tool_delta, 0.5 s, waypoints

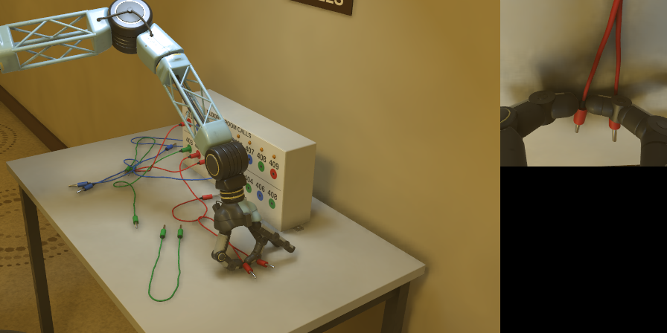R 13 884 1267, 19 96 -20, 84 -5 54, 7, tips 0 -18 157, 30 124 157, 0 12 160, -30 125 157. Base. Camera 888, 1 43 90, 100 -3 0

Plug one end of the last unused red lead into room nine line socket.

R500501498500500500493t500507497i500493506m500487493r500493506 B500500500
